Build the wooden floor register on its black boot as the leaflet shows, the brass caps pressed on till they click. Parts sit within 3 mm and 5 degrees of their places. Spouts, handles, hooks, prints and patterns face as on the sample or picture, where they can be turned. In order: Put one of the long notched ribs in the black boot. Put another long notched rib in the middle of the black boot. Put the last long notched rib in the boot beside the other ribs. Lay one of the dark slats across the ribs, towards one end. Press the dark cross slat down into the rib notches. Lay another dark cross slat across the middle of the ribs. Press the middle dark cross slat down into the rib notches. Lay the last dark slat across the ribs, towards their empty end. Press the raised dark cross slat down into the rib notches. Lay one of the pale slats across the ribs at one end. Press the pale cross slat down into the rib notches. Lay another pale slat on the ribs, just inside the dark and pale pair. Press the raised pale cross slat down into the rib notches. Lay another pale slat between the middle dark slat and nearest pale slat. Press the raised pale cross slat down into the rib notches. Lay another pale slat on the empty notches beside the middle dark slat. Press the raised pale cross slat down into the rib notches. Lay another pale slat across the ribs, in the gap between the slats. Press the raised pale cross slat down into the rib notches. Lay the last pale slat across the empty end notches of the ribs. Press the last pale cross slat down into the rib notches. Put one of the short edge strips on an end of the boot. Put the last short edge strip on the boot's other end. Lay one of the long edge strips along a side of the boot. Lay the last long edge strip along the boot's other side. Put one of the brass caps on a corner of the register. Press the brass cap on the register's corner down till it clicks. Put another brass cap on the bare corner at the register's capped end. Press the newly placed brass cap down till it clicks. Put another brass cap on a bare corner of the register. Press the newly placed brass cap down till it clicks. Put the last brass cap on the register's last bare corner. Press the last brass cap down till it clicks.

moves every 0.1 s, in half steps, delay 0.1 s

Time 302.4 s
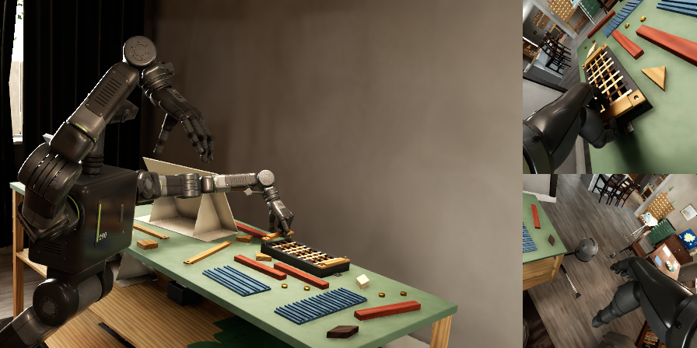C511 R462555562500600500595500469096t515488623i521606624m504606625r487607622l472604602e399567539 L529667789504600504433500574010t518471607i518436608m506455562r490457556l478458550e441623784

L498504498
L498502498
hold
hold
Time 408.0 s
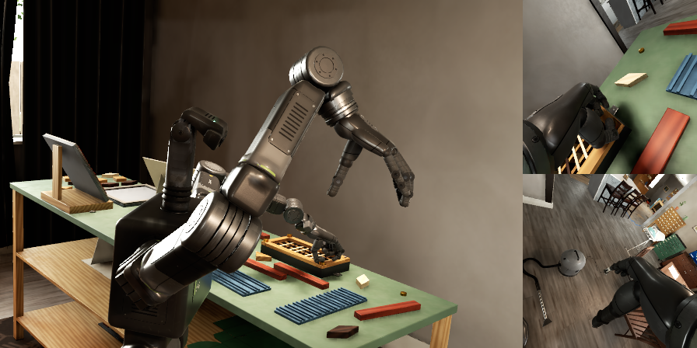C511 R549555492500600500599500485096t515488623i521606624m504606625r487607622l472604602e492566462 L569668727516599503404516478011t515471601i517432607m507457574r490460566l478461559e467600712

L506550505t503507509
Lt503508509
L506548505t504508510
L506536505t504509510
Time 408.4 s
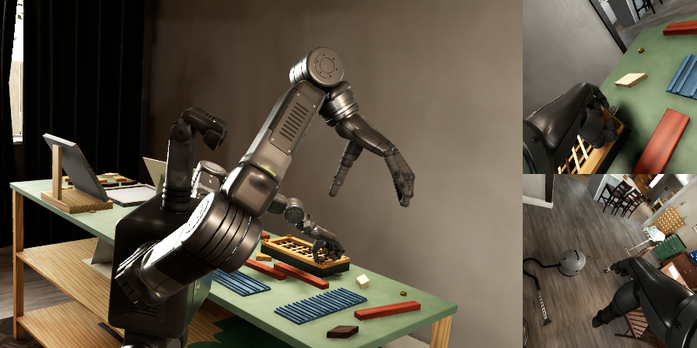C511 R549555492500600500599500485096t515488623i521606624m504606625r487607622l472604602e492566462 L570668726515599503404515479012t515472602i517432607m507457574r490460566l478461559e467600712

L504520504
L504502504t505509509
L500490502500500500500t505509508
L492490497500500504500
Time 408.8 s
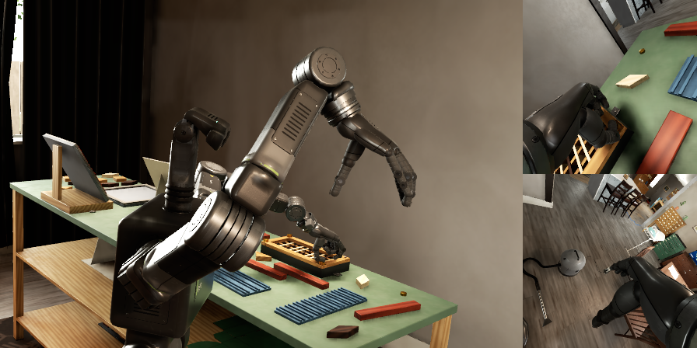C511 R551555493500600500599500485096t515488623i521606624m504606625r487607622l472604602e492566462 L571666727514599503403515479015t518475609i517432607m507457574r490460566l478461559e467600712

L483496494499500508500t503506503
L479500494499500510500t501503501
L479502494499500512500t499502500
L483506494499500512500t498500499
